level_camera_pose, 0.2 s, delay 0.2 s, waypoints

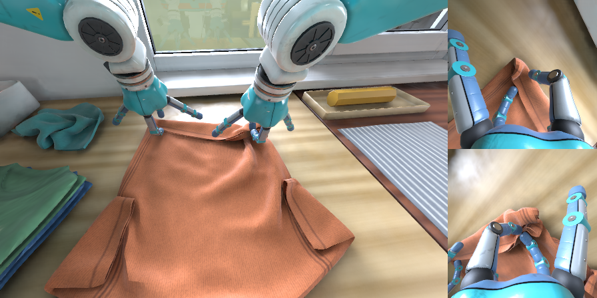R 67 229 285, -5 94 33, 12 33 -94, 0, tips 0 -10 118, 87 0 116, 0 4 114, -86 0 116. L -155 230 323, -5 94 33, -12 -34 93, 31, tips 0 23 123, 96 0 109, 0 -22 123, -96 0 108. Base. Head -8 45. Camera 254, 0 71 71, 100 0 0
R517557321495594533512533406000t500500500i500500500m500500500r500500500 L461557331495594533488466593031t500500500i500500500m500500500r500500500 B500500500 E500500

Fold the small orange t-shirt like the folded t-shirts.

R517558322495594533512533406023t500491505i510500492m500515509r490500492 L461557332495594533488466593018t500497499i501500499m500503500r500500499 B499500500 E499500
